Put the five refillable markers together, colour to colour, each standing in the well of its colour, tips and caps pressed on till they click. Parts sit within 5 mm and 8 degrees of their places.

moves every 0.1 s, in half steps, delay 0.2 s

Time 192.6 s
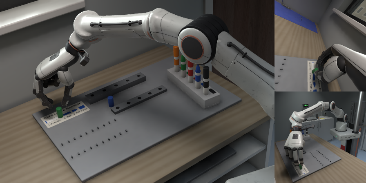C534 R414695529494600499400494495027t521542676i534591678m509591678r486557594l469555585e529616471

hold
R504496500
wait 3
R504508498
R506520498
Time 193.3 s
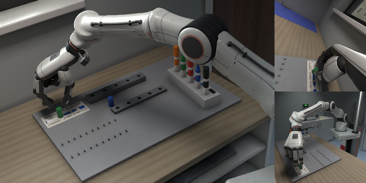C534 R414695529494600499400494495027t521542676i534591678m509591678r486557594l469555585e530616471

R506526498
R504522500t500501500i500498500m500498500
R502514500t500503500i500496500m500496500
R502510498m500496500
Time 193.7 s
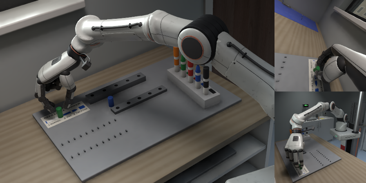C534 R415700529494600499400494495027t521542676i534590678m509591678r486557594l469555585e529616472

R502504498t500503500i500496500m500496500
R502502498i500496500m500496500
Rt500502500i500496500m500496500
Rt500502500i500496500m500496500
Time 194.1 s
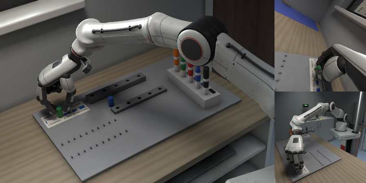C534 R415702529494600499400494495018t522546676i534585678m509585678r486557594l469555585e529617472

Rt500503500i500496500m500496500
Ri500496500m500495500
R504492498t500498500i500498500m500501500
R504466498t500502499i499500499m500500499r500500499l501501499
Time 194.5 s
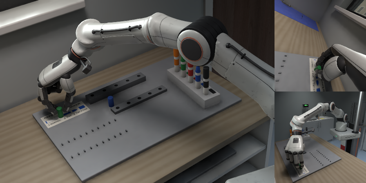C534 R415702529494600499400494495012t522547676i534581678m509581678r486557594l469555585e529617472

R508436500r500500497l501501497
R526416506500498500500t500504500m500498500r500500496
R548414513500496500500t500502500i500499500r500501497l500500497
R572426521500496500500i500498500r500501498
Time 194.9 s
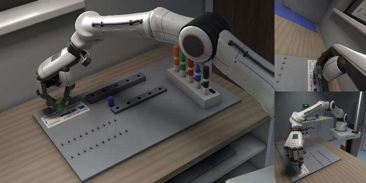C534 R417691530494600499400494495013t522547676i533581677m509581678r486557591l470556582e531612471

R590444527500496500500
R598464529498494498500
R603472532498494498500
R600480530498496498500
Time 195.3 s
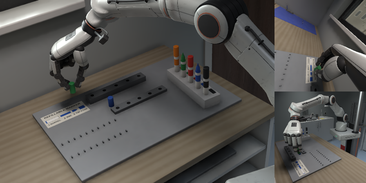C534 R437678536493600499401493491013t522547676i533581678m509581678r486558589l470556581e542600470

R602480530498496498500
R606482530498494498500
R605480532498494498500
R605482532
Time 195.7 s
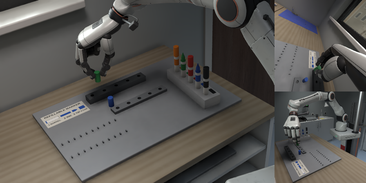C534 R455675541493600499401492488013t522547676i533580678m509581678r486558589l470556581e553592470

R603482532500496498500
R604482530500494498500
R607480532498494498500
R605482532498496498500
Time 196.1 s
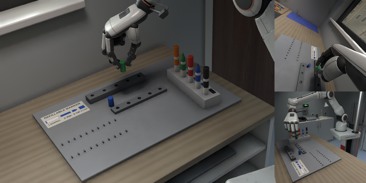C534 R477671548492600499401492485013t522547676i533580678m509581678r486558589l470556581e563587471

R603482532498496496500
R604482530498494496500
R604482530500494498500
R605484532500496498500
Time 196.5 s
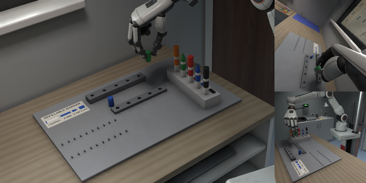C534 R499667555493600498402493481013t522547676i533580678m509581678r486558589l470556581e571586473

R598486531498496498500
R586496527498496498500
R568504521
R538504509
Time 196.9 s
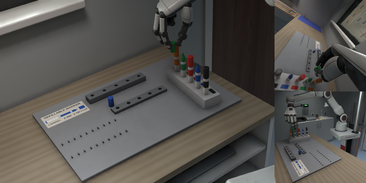C534 R521664562492600498403492478013t522547676i533580678m509581678r486558589l470556581e578586475

R514502502
hold
hold
hold
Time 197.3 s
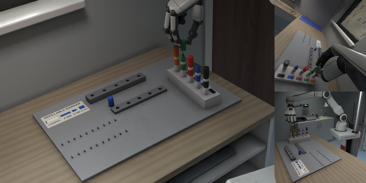C534 R524665563493600497403493478013t522547676i533580678m509581678r486558589l470556581e580587477

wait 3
R500498498
hold
hold
R502498498
R500504498502500498500
R496512496506500496500
R494520496508500496500
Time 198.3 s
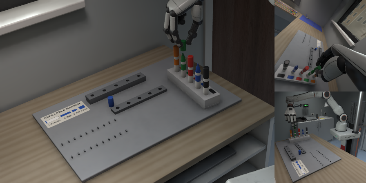C534 R524665563494600498403493478013t522547676i533580678m509581678r486558589l470556581e579587477

R498522496
R502522498
R504522498
R502520498
